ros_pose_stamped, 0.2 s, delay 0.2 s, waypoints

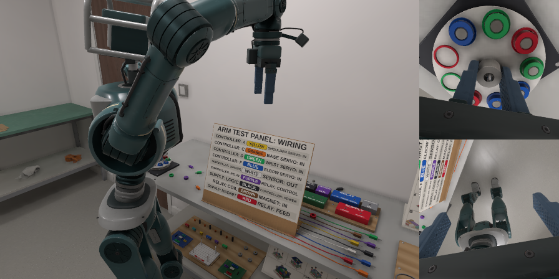R 393 -137 556, 0 0 -100, 0 -100 0, 110. L -18 529 52, 1 0 -100, 100 -8 1, 29. Base. Camera 229 -815 701, 3 93 -37, 100 -4 0
right_pose: {position: {x: 0.3928, y: -0.1369, z: 0.5562}, orientation: {x: 1.000, y: 0.000, z: 0.000, w: 0.000}}
right_gripper: {position: 0.1100}
left_pose: {position: {x: -0.0176, y: 0.5288, z: 0.0524}, orientation: {x: 0.736, y: 0.677, z: 0.003, w: 0.004}}
left_gripper: {position: 0.0286}
base: {forward: 0.0000, left: 0.0000, turn_left: 0.000}

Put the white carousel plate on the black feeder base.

right_pose: {position: {x: 0.3930, y: -0.1373, z: 0.5557}, orientation: {x: 1.000, y: 0.000, z: 0.000, w: 0.000}}
left_pose: {position: {x: -0.0176, y: 0.5288, z: 0.0404}, orientation: {x: 0.738, y: 0.675, z: 0.005, w: 0.002}}
left_gripper: {position: 0.0003}
base: {forward: -0.0004, left: -0.0002, turn_left: 0.000}
